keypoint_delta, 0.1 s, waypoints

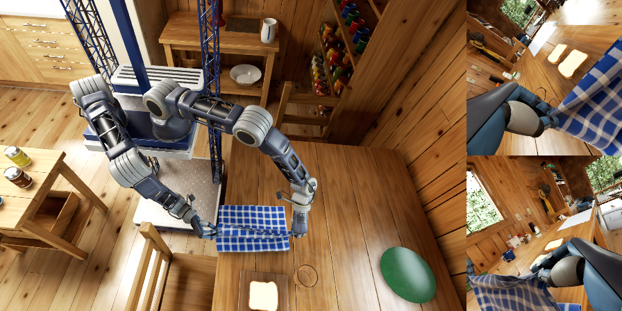R -37 964 329, 98 17 -3, -2 -7 -100, 0, tips 8 38 104, 18 39 105, 2 48 107, -11 38 102. L 265 959 321, 0 100 -8, 3 8 100, 0, tips 13 -31 104, 18 -44 106, 4 -41 106, -10 -38 102. Camera 1116, 2 81 59, 100 -2 0

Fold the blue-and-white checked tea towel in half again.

R500502513500501504500501495t511539472i497477486m502482490r500501500 L500511511500501504500501504t506460474i496528483m501515491r500500500
